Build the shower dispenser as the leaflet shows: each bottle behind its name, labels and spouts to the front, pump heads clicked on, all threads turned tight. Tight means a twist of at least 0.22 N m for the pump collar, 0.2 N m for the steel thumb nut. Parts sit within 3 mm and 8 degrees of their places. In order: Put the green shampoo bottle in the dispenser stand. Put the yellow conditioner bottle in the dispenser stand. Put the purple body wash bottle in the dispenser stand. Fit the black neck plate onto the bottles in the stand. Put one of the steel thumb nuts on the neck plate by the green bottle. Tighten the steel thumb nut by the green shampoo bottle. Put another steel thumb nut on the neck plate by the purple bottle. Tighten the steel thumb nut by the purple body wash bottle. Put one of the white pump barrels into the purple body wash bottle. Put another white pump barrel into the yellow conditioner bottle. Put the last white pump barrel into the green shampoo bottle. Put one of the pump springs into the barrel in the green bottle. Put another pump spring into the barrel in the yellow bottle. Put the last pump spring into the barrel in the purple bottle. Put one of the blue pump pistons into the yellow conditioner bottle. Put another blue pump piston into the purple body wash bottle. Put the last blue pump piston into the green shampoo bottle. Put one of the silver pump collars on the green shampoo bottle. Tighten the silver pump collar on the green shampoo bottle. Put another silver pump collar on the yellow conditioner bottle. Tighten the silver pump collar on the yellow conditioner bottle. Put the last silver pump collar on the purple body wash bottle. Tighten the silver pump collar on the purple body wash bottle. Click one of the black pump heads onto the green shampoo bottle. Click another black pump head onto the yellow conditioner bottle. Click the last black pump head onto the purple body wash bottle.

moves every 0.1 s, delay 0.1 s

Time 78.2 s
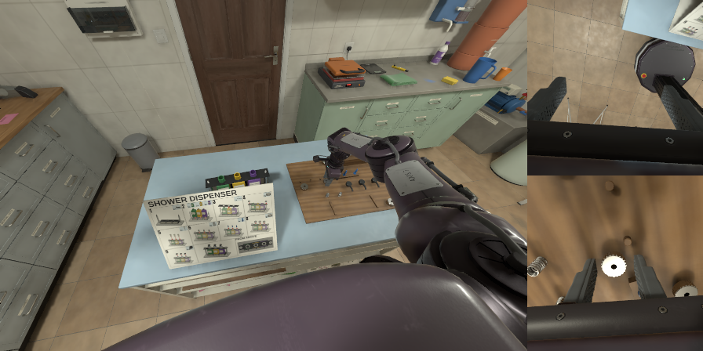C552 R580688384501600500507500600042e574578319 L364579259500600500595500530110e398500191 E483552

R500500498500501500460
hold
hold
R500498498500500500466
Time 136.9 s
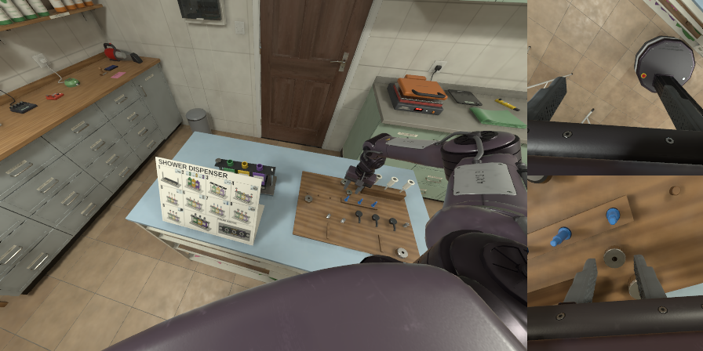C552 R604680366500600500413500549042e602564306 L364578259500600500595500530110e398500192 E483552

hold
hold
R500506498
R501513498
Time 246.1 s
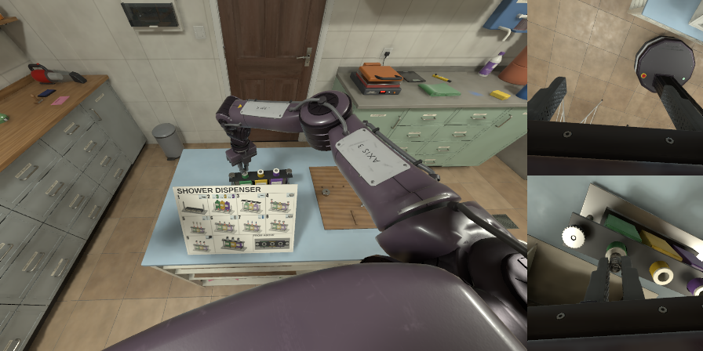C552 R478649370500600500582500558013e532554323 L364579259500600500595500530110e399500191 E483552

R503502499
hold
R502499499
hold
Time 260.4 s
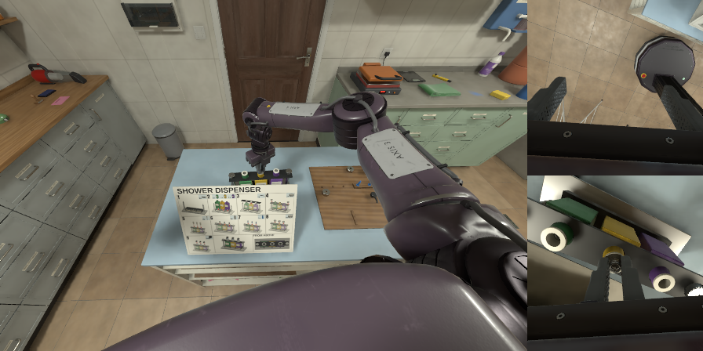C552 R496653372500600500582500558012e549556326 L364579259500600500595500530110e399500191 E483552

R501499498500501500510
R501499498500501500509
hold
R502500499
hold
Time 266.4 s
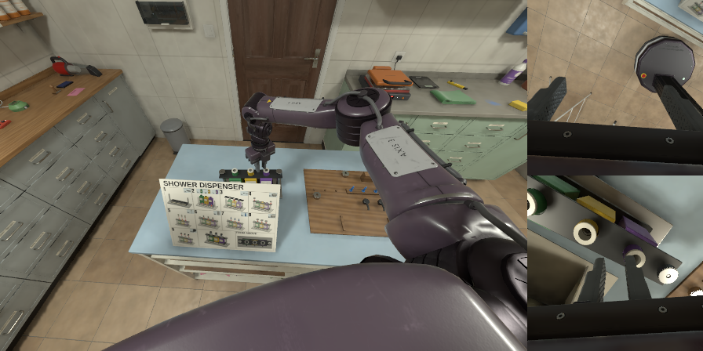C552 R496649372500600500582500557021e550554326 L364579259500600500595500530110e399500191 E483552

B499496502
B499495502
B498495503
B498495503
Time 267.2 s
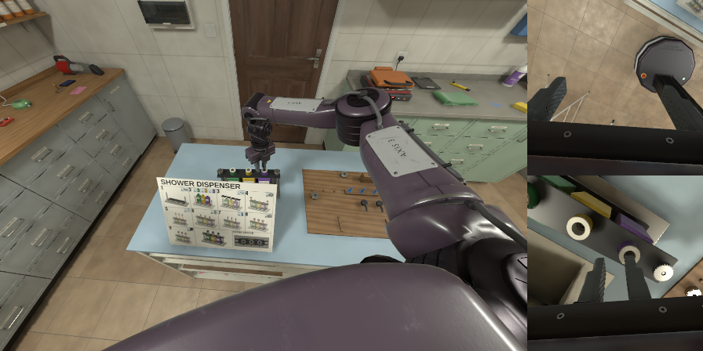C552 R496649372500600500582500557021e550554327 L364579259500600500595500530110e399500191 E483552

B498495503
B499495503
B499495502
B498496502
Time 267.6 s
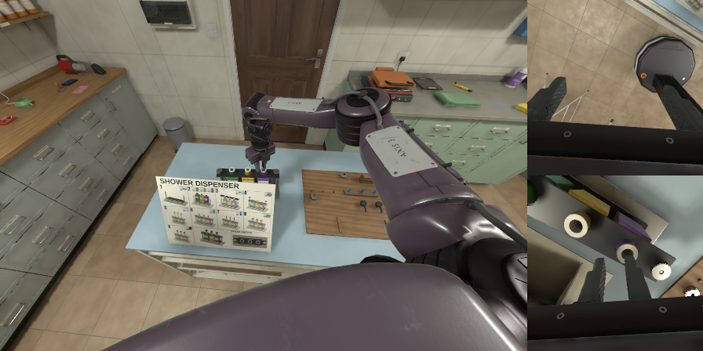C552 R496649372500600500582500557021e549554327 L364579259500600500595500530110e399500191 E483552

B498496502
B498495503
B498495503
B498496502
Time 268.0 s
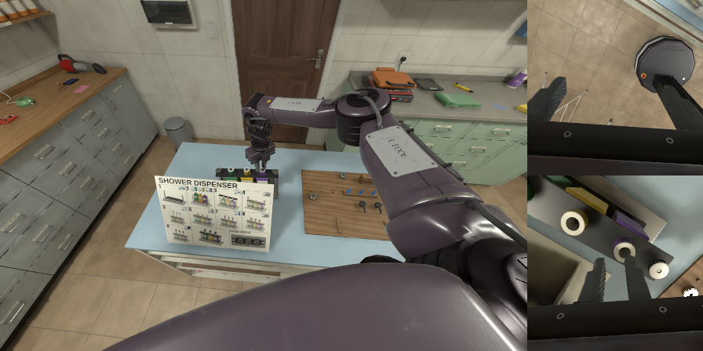C552 R496649372500600500582500557021e550554326 L364579259500600500595500530110e399500191 E483552

B499496502
B499496502
B499496502
B499496502
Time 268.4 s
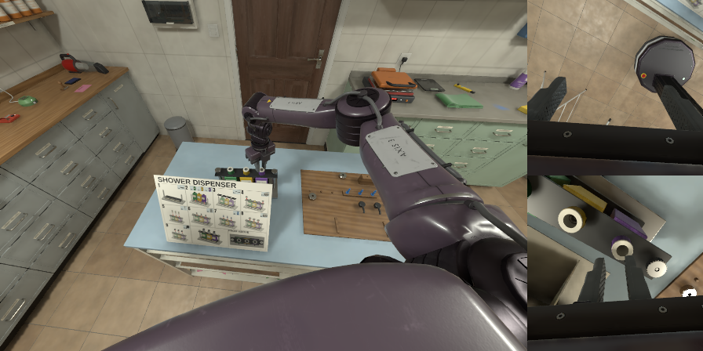C552 R496649372500600500582500557021e549554327 L364579259500600500595500530110e399500191 E483552

B499497502
B499497501
B499497501
B499498502
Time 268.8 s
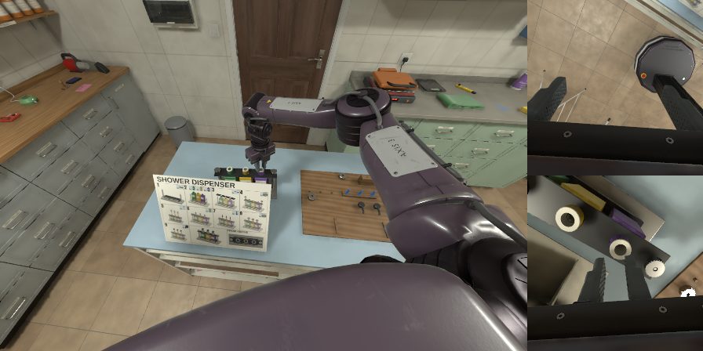C552 R496649372500600500582500557021e549554326 L364579259500600500595500530110e399500191 E483552

B499498501
B499498501
hold
B500499501
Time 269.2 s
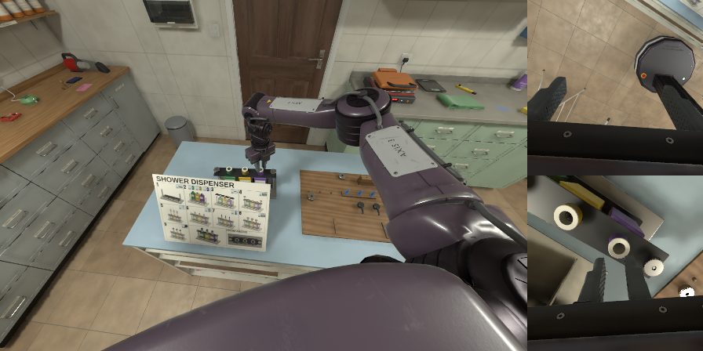C552 R496649372500600500582500557021e549554326 L364579259500600500595500530110e399500191 E483552

hold
hold
hold
hold
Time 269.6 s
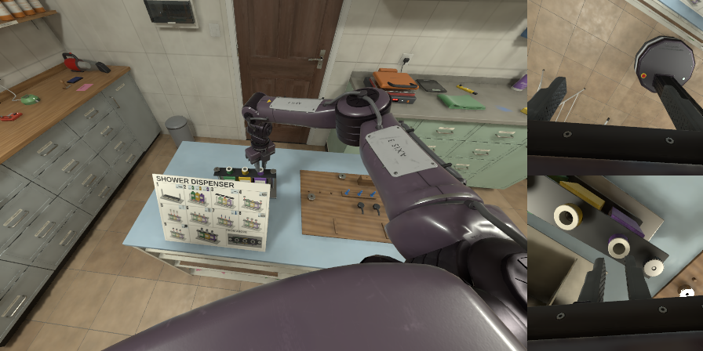C552 R496649372500600500582500557021e549554326 L364579259500600500595500530110e399500191 E483552

R504499498500500500504
R515499496
R529500494500500500506
R545502491500501500500
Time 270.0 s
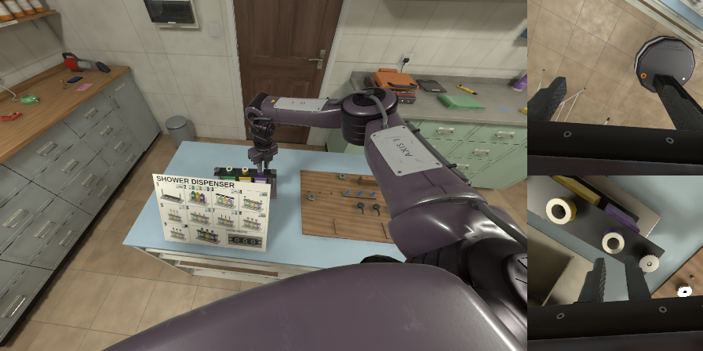C552 R501649371500600500582500557022e553554326 L364579259500600500595500530110e399500191 E483552

R556505489
R560507488500501501500
R560509488e547498487
R559510488500501500500
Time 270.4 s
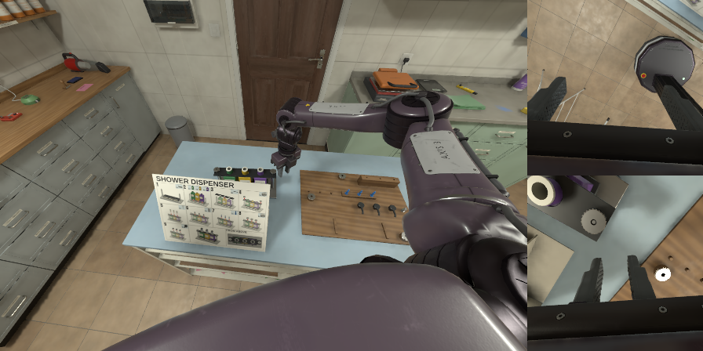C552 R524651367500600500583500556027e574554323 L364579259500600500595500530110e398500191 E483552

R557510488
R557512488
R558512488499501500500
R559511488
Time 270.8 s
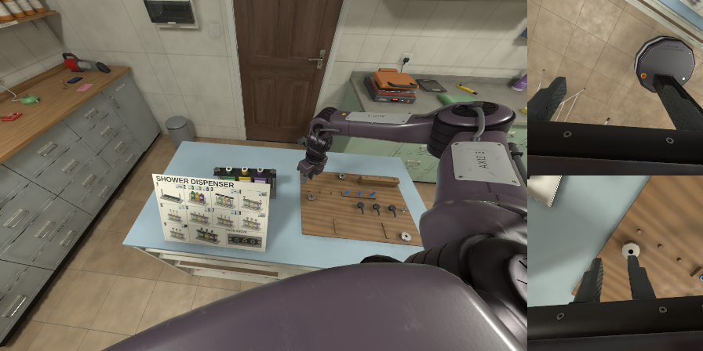C552 R553657362500600500584500555027e597554312 L364579259500600500595500530110e398500191 E483552

R559511488500501500500e528500477
R558511488e524498477
R557510488501501500500
R558511488
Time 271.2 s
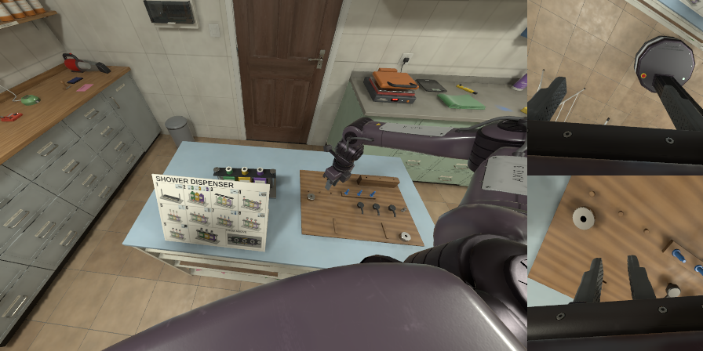C552 R578662357499600500584500554027e609555300 L364579259500600500595500530110e398500191 E483552

R558511488500501499500
R558511488
R557511488500501500500
R557511488500502500500
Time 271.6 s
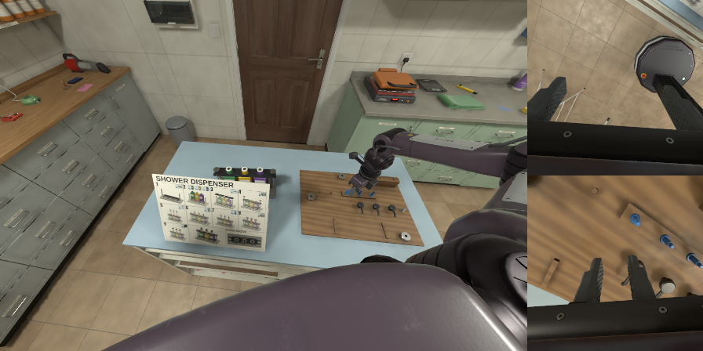C552 R601667353500600500585500553027e614556293 L364579259500600500595500530110e398500192 E483552

R557510488
R557510488
R557511488500501500500
R557511488
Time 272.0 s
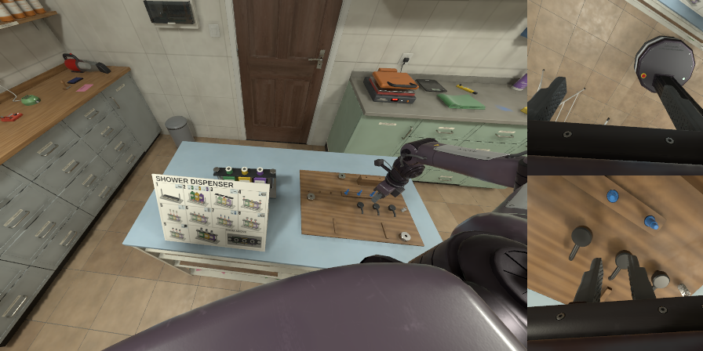C552 R626672348500600500586501551027e617557288 L364579259500600500595500530110e398500192 E483552

R556510489
R553509489501501499500
R548508490
R536506492
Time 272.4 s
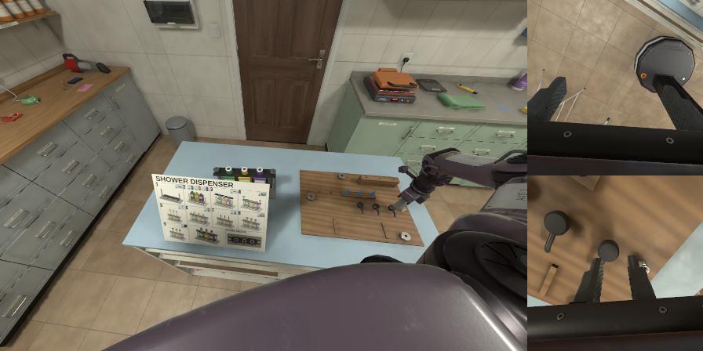C552 R651677343500600500587500550027e615562291 L364579259500600500595500530110e397500192 E483552

R523504494500501500500
R511501496
hold
hold
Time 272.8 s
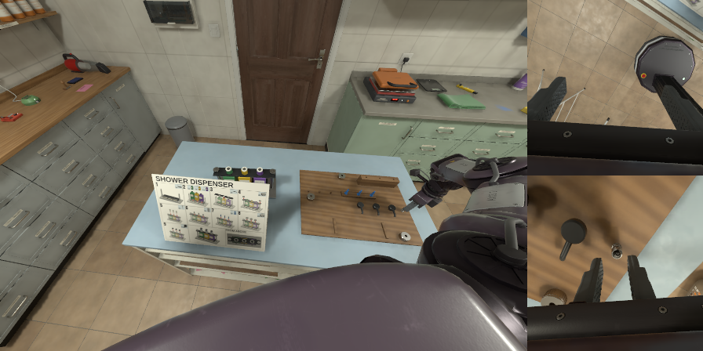C552 R660679342499600500587501549027e611569295 L364579259500600500595500530110e397500192 E483552

hold
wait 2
R497499499
hold
hold
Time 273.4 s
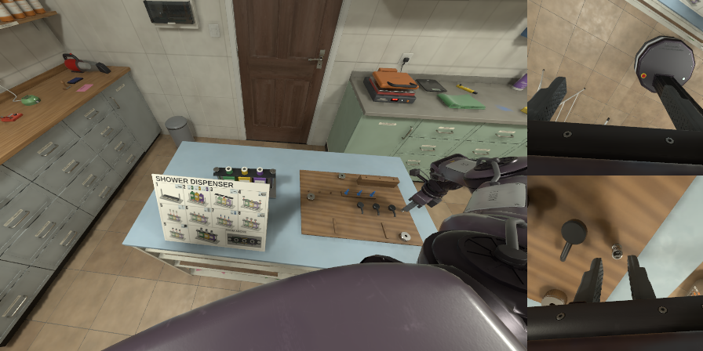C552 R659679342500600500587501549027e611568295 L364579259500600500595500530110e397500192 E483552

hold
R501505501
R502511503
R500513503
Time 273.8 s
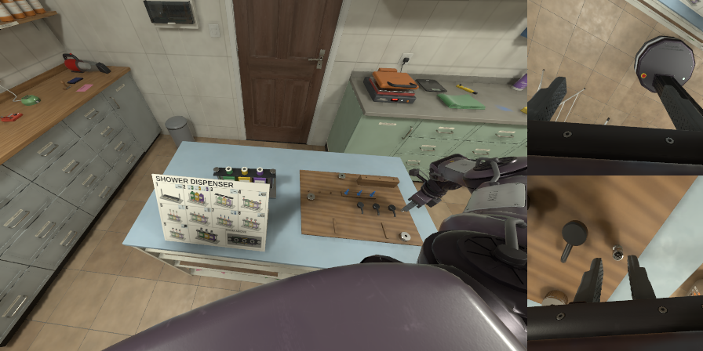C552 R660681343500600500587501549027e609572296 L364579259500600500595500530110e397500192 E483552

R500510501500500500472
R500505499
R499501498501501499500
hold
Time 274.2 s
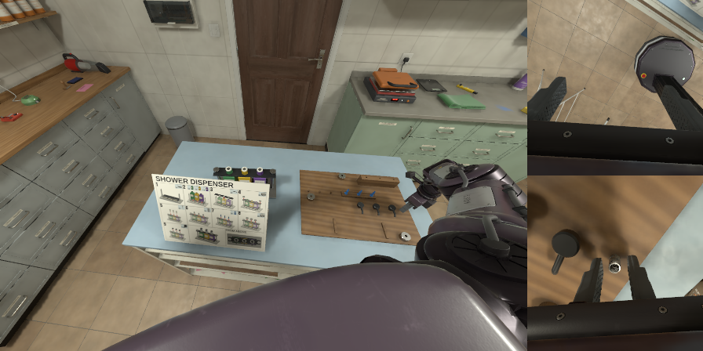C552 R660685343499600499587501549027e607577297 L364579259500600500595500530110e397500192 E483552

hold
hold
hold
hold
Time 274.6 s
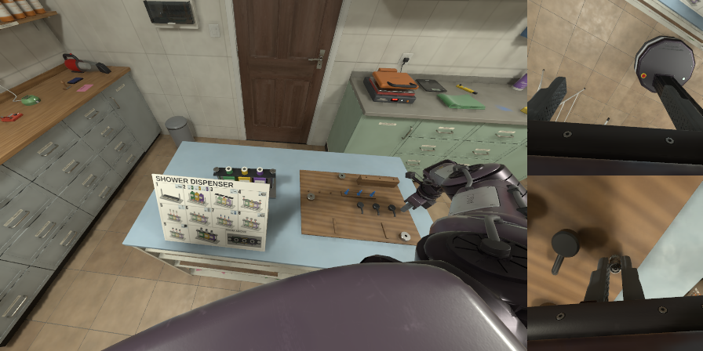C552 R660685343500600500587500549013e607576297 L364579259500600500595500530110e397500192 E483552

hold
hold
R500496498
R500493498
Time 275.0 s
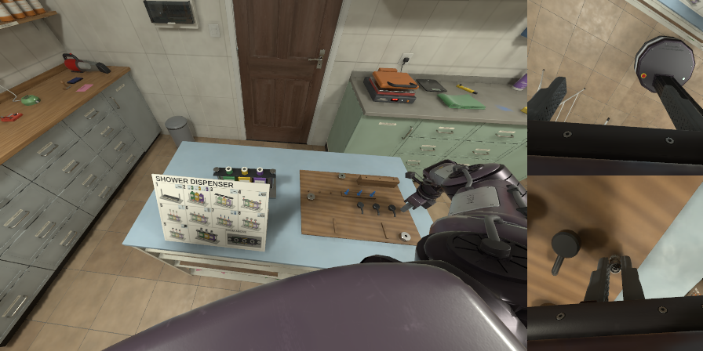C552 R660684343500600500587500549013e608575297 L364579259500600500595500530110e397500192 E483552

R499490499
R498486500
R495480500
R487476501
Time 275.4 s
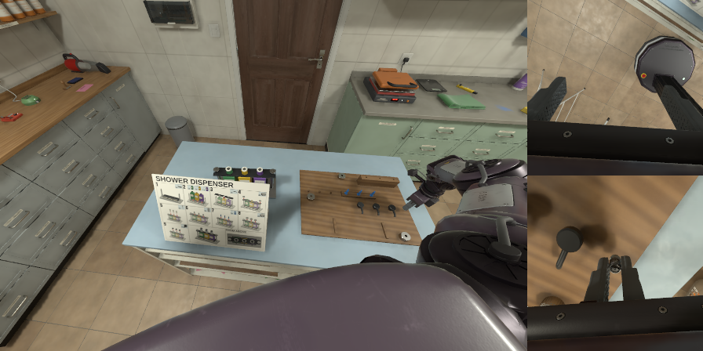C552 R660680343500600500587500549013e609571296 L364579259500600500595500530110e397500192 E483552

R469478504
R452482507
R445485509
R444487510
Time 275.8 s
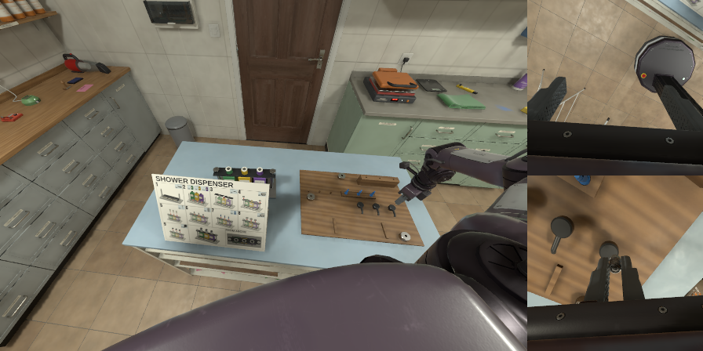C552 R644671346501600501587499549013e616560290 L364579259500600500595500530110e397500192 E483552

R443489510499501501500
R443489510
R444488510
R445488510
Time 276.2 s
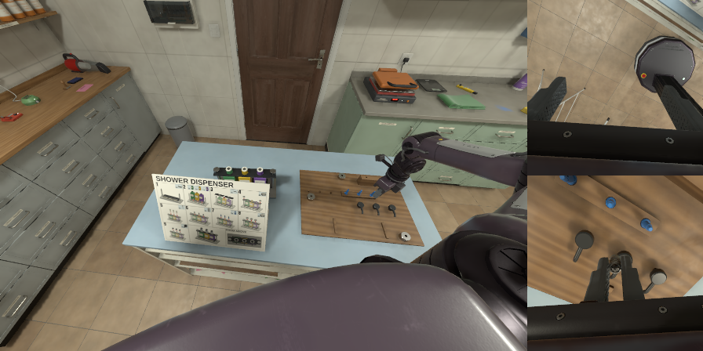C552 R619666351500600500588500548013e617557288 L364579259500600500595500530110e398500192 E483552

R444488510
R444488510e489497519
R444489510e486496521
R444489510
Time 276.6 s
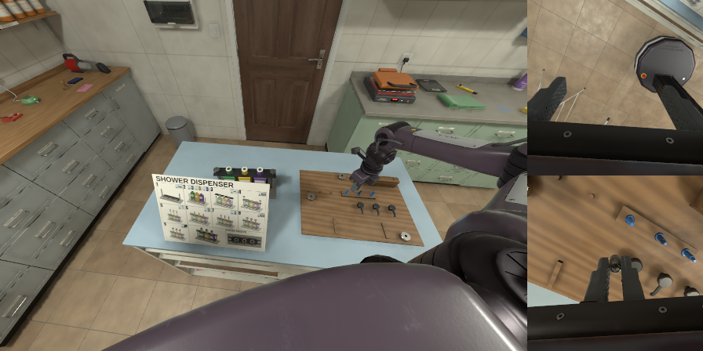C552 R595661356500600500588500548013e614557293 L364579259500600500595500530110e398500192 E483552

R445489510
R445488510
R444488510
R445488510500501500500
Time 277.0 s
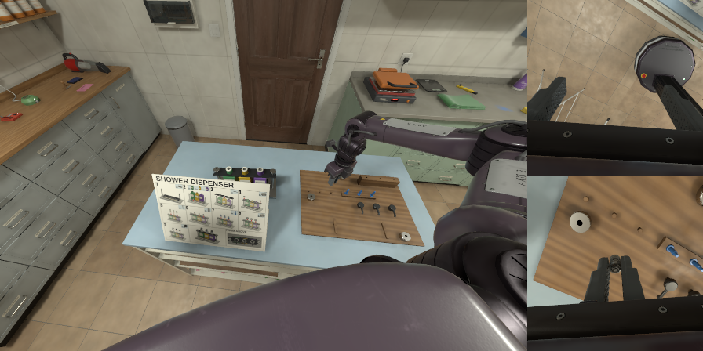C552 R570657361500600499588500548013e607556302 L364579259500600500595500530110e398500191 E483552

R445488510e468496527
R445489510
R445489510
R445489509
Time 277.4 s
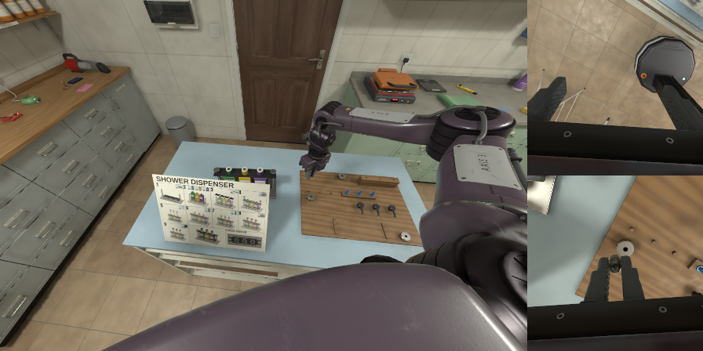C552 R546652366500600499588500547013e594556314 L364580259500600500595500530110e398501191 E483552

R444488510e454493523
R445489510501500500500e451490519
R445489510e448488516
R446491509e446493512
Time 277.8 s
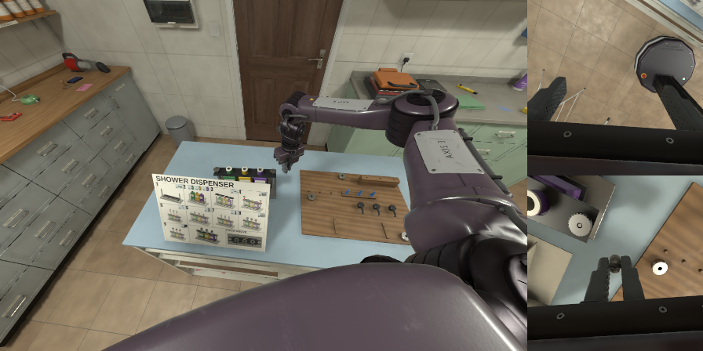C552 R517647371500600500588500547013e569552324 L364579259500600500595500530110e398500191 E483552

R449494510e445498508
R455499508
R467502506
R480505503500501501500
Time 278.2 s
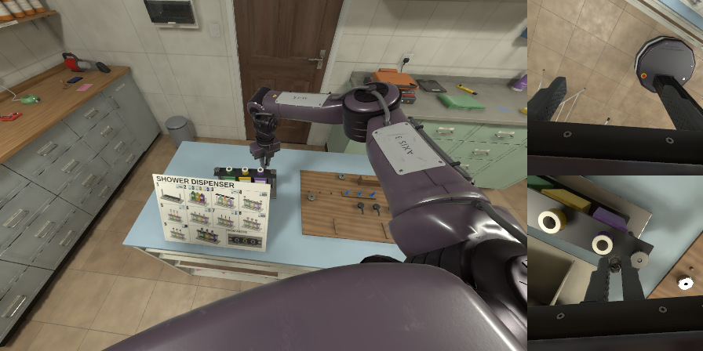C552 R499646375500600500588500547013e552551326 L364579259500600500595500530110e399500191 E483552

R493503501
R500500499
R502499499
hold
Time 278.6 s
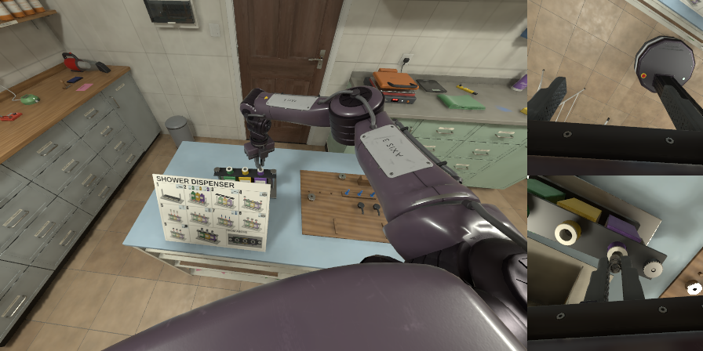C552 R495647376500600500589500546013e546553326 L364579259500600500595500530110e399500191 E483552

hold
R502501498
R504502498
R504503499
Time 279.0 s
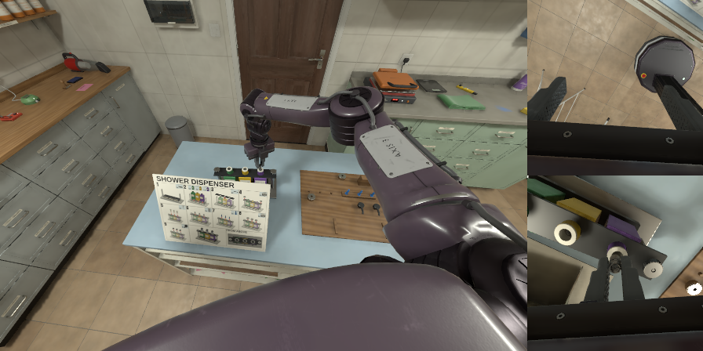C552 R495647375500600500589500546013e546554326 L364579259500600500595500530110e399500191 E483552

R503504499
R502503499
R501502499
R501502498
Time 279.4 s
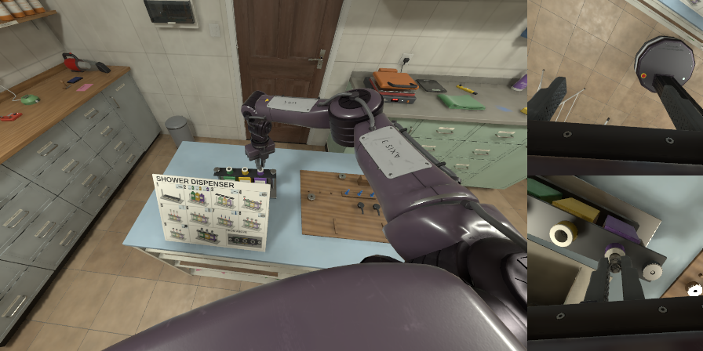C552 R496649376500600500589500546013e546554326 L364579259500600500595500530110e398500191 E483552

hold
R502501499
R502501499
R502502498
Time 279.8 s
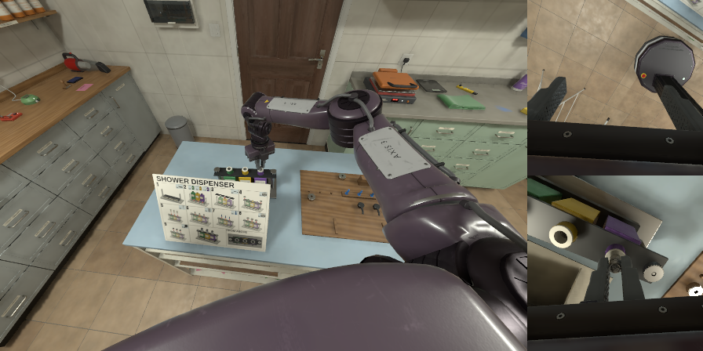C552 R496650376500600500589500546013e546555326 L364579259500600500595500530110e399500191 E483552

R502502499
R502503499
R501504499
R501504499
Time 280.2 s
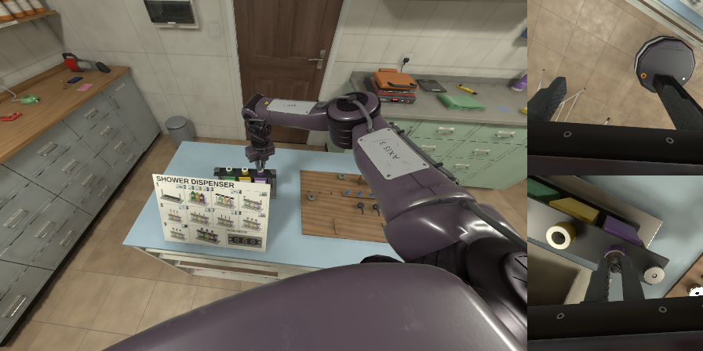C552 R496652375500600500589500546013e546556326 L364579259500600500595500530110e399500191 E483552

R502503499
hold
hold
hold
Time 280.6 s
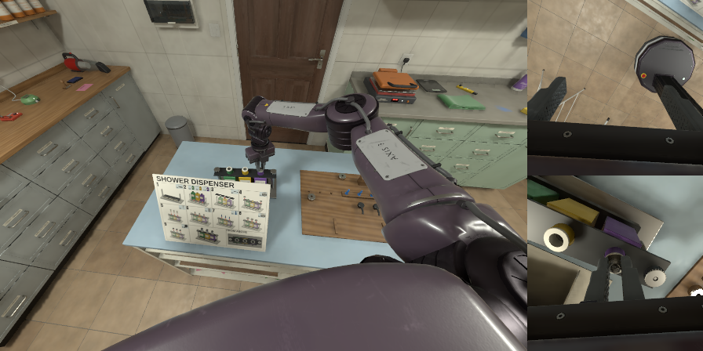C552 R496653376500600500589500546013e545557326 L364579259500600500595500530110e399500191 E483552

hold
hold
R502500498
R503500498
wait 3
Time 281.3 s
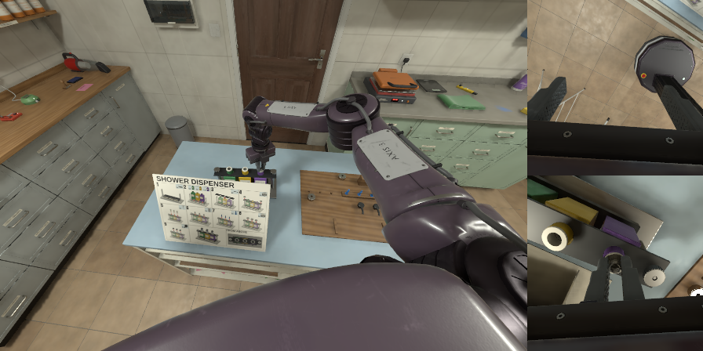C552 R496653375500600500589500546013e546557326 L364579259500600500595500530110e399500191 E483552

R502499499500500500510
R502499499500501500509
hold
hold
hold
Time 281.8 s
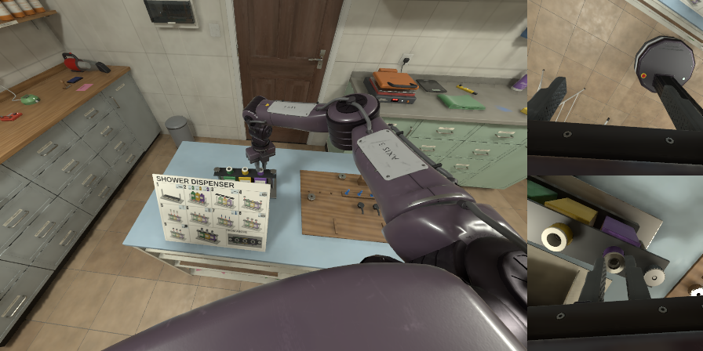C552 R496653376500600500589500545023e546557326 L364579259500600500595500530110e399500191 E483552

hold
hold
R502497498
R508490498
R517484497501500500503
